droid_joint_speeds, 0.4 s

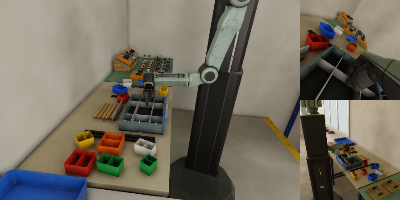R joints 72 5 81 -40 -91 97, 77 -446 48, -6 -3 -100, -98 -20 6, 0, tips 19 48 148, 31 64 150, 8 65 149, -13 52 68. Torso joints 832. Base. Camera 1214 -26 653, -85 -30 -43, -35 94 4

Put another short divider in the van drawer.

[0.00, 0.00, 0.00, 0.00, 0.00, 0.00, 1.00, -0.003, -0.020, 0.005, 0.003, 0.013, 0.003, 0.000, 0.010, 0.003, 0.000, 0.000, 0.000, 0.000, 0.000, 0.000, 0.000]
